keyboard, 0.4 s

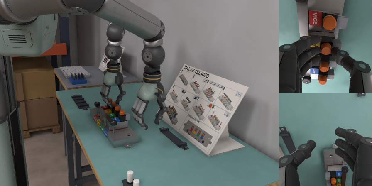R 50 378 811, 0 100 0, -91 0 -42, 39, tips 0 -29 145, 23 27 147, 0 27 147, -23 27 147. L -106 419 1099, 0 100 0, 89 0 45, 20, tips 0 20 145, 23 -18 146, 0 -17 147, -23 -17 147. Base. Camera 534, 1 32 95, 100 -4 0

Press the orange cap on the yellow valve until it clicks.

L> x17 thumb 0 -4 -3 index 0 2 -1 middle 0 1 0 ring 0 2 -1
